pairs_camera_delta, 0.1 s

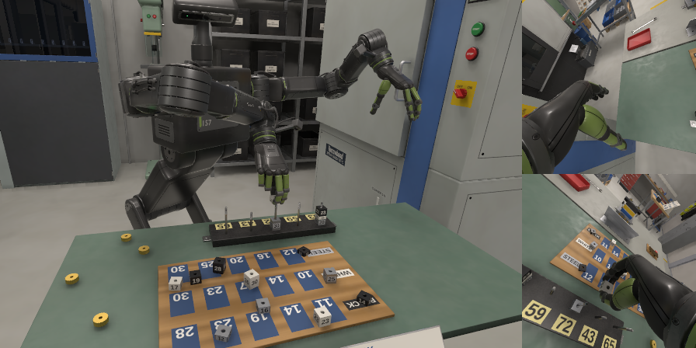R 39 59 833, -2 94 33, 30 33 -90, 19, tips 15 30 124, 24 64 125, 7 64 125, -10 42 56, -22 42 51. L 387 -178 946, -4 94 34, -72 -26 65, 96, tips 15 12 123, 21 -106 124, 4 -106 125, -13 -107 122, -28 -104 102. Base. Camera 480, 3 -94 -34

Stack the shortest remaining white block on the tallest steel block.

R: position x=+6 y=-12 z=+34 rotation rx=-0.1 ry=+1.4 rz=+0.6 grip=-14 thumb thumb_x=+2 thumb_y=+16 thumb_z=-5 index index_x=-1 index_y=-9 index_z=-2 middle middle_x=+0 middle_y=-9 middle_z=-3 ring ring_x=+0 ring_y=+0 ring_z=+0 little little_x=+0 little_y=+0 little_z=+0 | L: position x=+0 y=+0 z=+1 | base forward=+0 left=+0 turn_left=+0.0
